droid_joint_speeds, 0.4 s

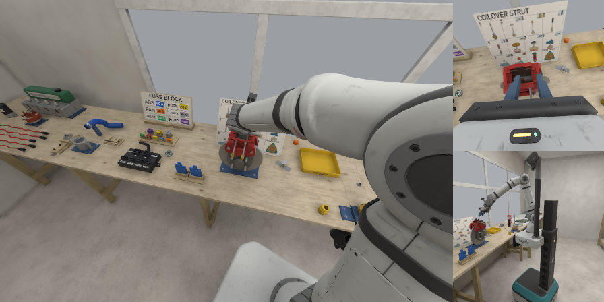R joints -52 10 117 -57 30 -97, 466 374 340, 66 16 -73, 24 -97 0, 33. Torso joints 515. Base. Head 31 48. Camera -9 190 765, 58 34 -74, 51 -86 0

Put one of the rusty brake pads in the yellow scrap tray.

[-0.03, 0.16, 0.03, -0.45, -0.16, 0.41, 0.70, 0.000, 0.000, 0.000, 0.000, 0.00, 0.00]
